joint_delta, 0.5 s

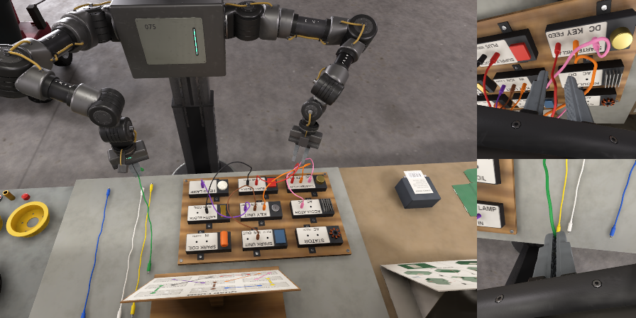R joints 103 18 -115 110 -66 4 -21, 477 -137 231, 1 0 -100, 35 -94 0, 3. L joints 80 83 -104 124 -48 -18 98, 397 443 170, 32 -15 -93, 41 91 0, 24. Torso joints 905. Base. Camera 1059 180 1032, -61 3 -79, 5 100 0

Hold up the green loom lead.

R604519536543468603474498 L772302446554229664788500 B500500500
